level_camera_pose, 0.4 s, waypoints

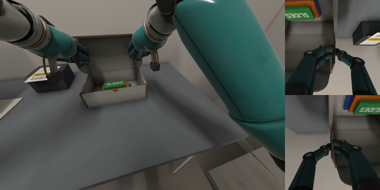R -9 122 356, -26 62 74, -95 -1 -33, 0, tips 0 -8 145, 12 6 146, -12 9 146. L -207 123 307, -12 62 77, -99 -1 -15, 0, tips 0 11 144, 12 -4 145, -12 -5 145. Base. Head -14 42. Camera 1024, 0 67 74, 100 0 0
R498531339474562574405499467000t500500500i500500500m500500500 L448531327488562577401499485000t500500500i500500500m500500500 B500500500 E500500

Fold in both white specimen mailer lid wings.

R493533337482555582402498479000t500515493i500488495m500493497 L453532327478555581404501473000t500487495i500510495m500503498
